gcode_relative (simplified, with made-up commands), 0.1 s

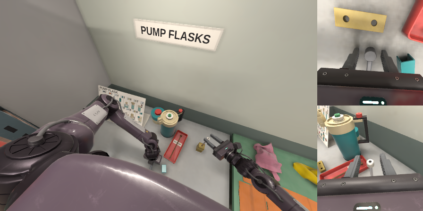R 485 -150 217, 57 74 -35, 79 -61 0, 44. L 270 135 16, 0 0 -100, 5 -100 0, 50. Camera 125 30 846, 58 26 -77, 40 -92 0

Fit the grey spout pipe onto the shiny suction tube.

T1 G91 G1 X0.0 Y0.0 Z0.0 A0.0 B0.0 C0.0 S39.1
T2 G91 G1 X0.0 Y0.0 Z0.0 A0.0 B0.0 C0.0 S42.1
